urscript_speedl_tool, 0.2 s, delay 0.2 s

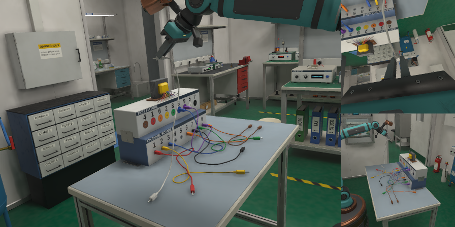R -36 44 959, -63 67 39, -53 0 -85, 12. Camera 481, -2 26 97, 100 9 0

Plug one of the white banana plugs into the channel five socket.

speedl(in_tool([0.163, -0.175, 0.140, 0.05, -0.02, 0.09]), a=5)
rq_move(255)
